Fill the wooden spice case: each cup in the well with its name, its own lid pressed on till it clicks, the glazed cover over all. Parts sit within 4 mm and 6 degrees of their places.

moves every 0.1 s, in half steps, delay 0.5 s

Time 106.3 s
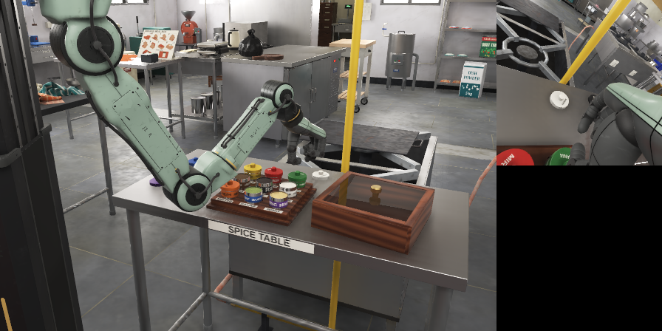C521 R543615560500600500583500555011t522534628i525575630m508552586r487548577e461608497

R525540541
R514524520
R503508505
hold
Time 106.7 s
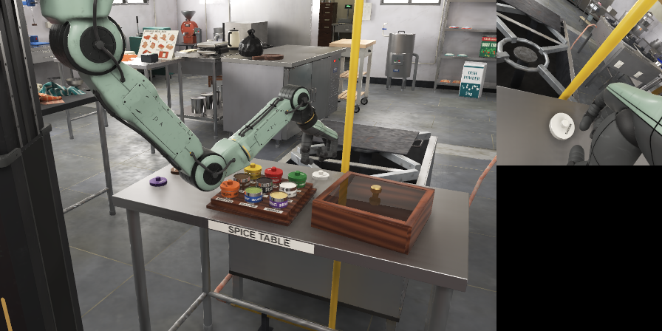C521 R555623579499600499583501555015t522532629i523579630m508552589r487548579e470599508

hold
R502520500t500501500i500499500
R504536501t500505500i500496500
R502530500
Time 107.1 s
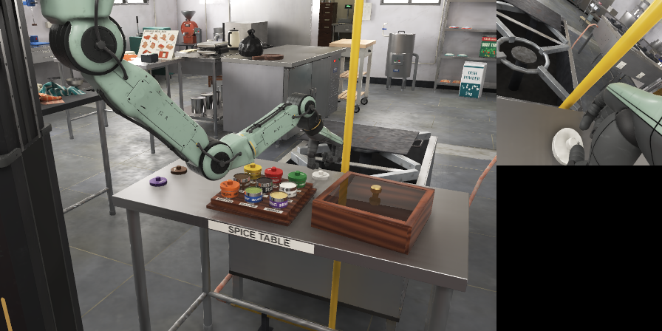C521 R561630586499600499583501555015t522533629i523580630m508552589r487548580e474594513

R500514500i500496500
R498506500i500496500
Ri500496500
Rt500501500i500496500
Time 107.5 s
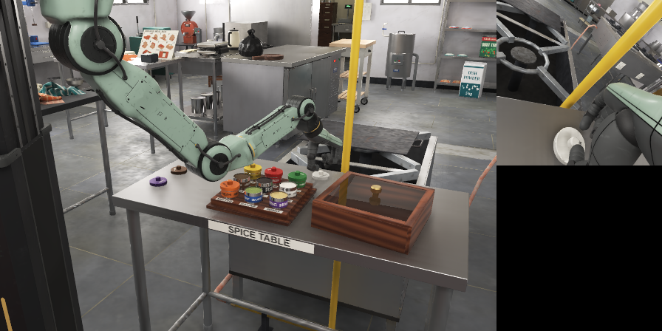C521 R561632586500600500583500555014t522533629i523580630m508552589r487548580e473594513

Rt500502500i500496500
Rt500503500i500496500
Rt500499500i500500501
Rt500500499i500500499m500500499r500500499
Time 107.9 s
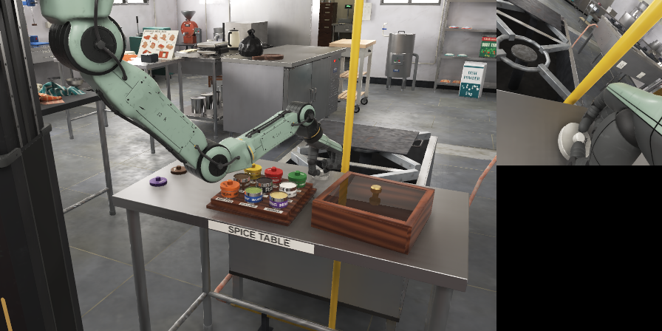C521 R561636586500600500583500555007t522538629i524575630m508552589r487548580e473595512

R500500498m500500497r500500497
R500498498t501502499i501498499
R500490500i500498500m500500497r500501497
R499464498
R494440490
